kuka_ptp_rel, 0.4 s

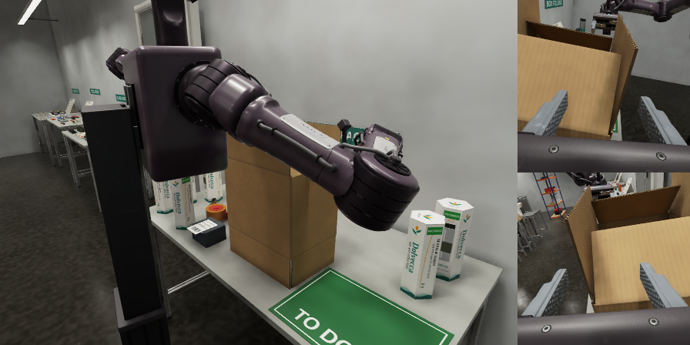R joints 42 56 -53 108 -49 44 -136, 395 -29 477, -24 95 -18, 97 23 -9, 80. L joints 45 116 -92 112 10 76 -120, 299 349 477, 24 -96 -17, -96 -26 9, 80. Torso joints 945. Base. Camera -127 -744 725, 44 84 -32, 88 -47 -3

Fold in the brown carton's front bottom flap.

R: PTP_REL {A1 -1.88, A2 -4.41, A3 -1.65, A4 -0.13, A5 1.67, A6 -5.18, A7 3.29}
L: PTP_REL {A1 -1.12, A2 -3.60, A3 0.10, A4 2.68, A5 -1.05, A6 -6.23, A7 1.82}
